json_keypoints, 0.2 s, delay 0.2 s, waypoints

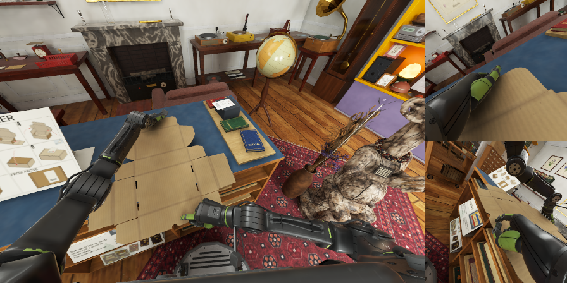R 250 36 800, 10 34 -94, 34 87 35, 0, tips 32 78 94, 29 110 121, 5 40 64, -10 38 59, -22 37 55. L 716 241 863, 19 -17 -97, -95 -26 -15, 0, tips 64 -96 79, 22 -68 98, 5 -71 104, -12 -66 99, -30 -59 85. Base. Head -4 47. Camera 102 -5 1393, 68 -5 -73, -7 -100 0
{"right": {"points": [237.3, -4.4, 912.1, 246.5, 27.4, 796.3, 253.2, 44.9, 803.3], "thumb": [32.5, 78.1, 94.1], "index": [29.2, 110.2, 120.8], "middle": [5.2, 40.5, 63.7], "ring": [-10.0, 37.7, 58.8], "little": [-21.8, 37.3, 54.8]}, "left": {"points": [692.9, 261.3, 978.6, 706.6, 238.2, 861.1, 725.7, 243.4, 864.1], "thumb": [63.8, -96.2, 79.3], "index": [22.4, -67.8, 98.0], "middle": [4.7, -70.7, 104.3], "ring": [-12.4, -65.8, 98.9], "little": [-30.5, -58.7, 85.4]}, "base": [0.0, 0.0, 0.000], "head": [-0.069, 0.819]}

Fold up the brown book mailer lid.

{"right": {"points": [238.2, -4.1, 912.1, 247.1, 27.1, 796.2, 253.8, 44.7, 803.1], "thumb": [32.5, 78.1, 94.0], "index": [29.1, 108.9, 121.6], "middle": [5.2, 40.5, 63.6], "ring": [-10.0, 37.5, 59.6], "little": [-22.2, 37.1, 55.1]}, "left": {"points": [679.7, 258.1, 1020.5, 692.2, 234.8, 903.0, 711.3, 240.0, 905.7], "thumb": [64.1, -96.1, 79.3], "index": [22.4, -67.9, 98.1], "middle": [4.7, -70.9, 104.5], "ring": [-12.4, -65.9, 98.9], "little": [-30.5, -58.6, 85.5]}, "base": [0.1, 0.6, 0.000], "head": [-0.059, 0.816]}
